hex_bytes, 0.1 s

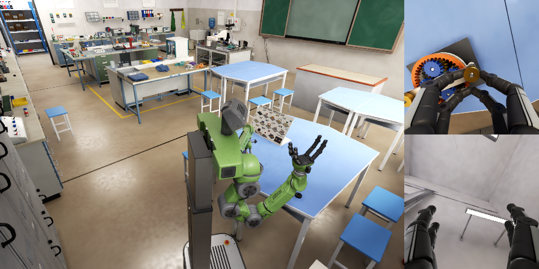R 464 540 824, -7 -99 -10, -96 9 -28, 126, tips 18 -74 147, 18 74 147, -18 74 147, -18 -74 147. L 379 1148 1573, 0 100 0, 25 0 -97, 26, tips 18 21 146, 18 -21 146, -18 -6 146, -18 6 146. Base. Camera 1233, 0 51 86, 100 0 0

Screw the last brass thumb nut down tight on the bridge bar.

800800800800800800000800800800800800800800800800800800800800800800800800800F158007A37BE80087B79F80086B78D80079578D800800800
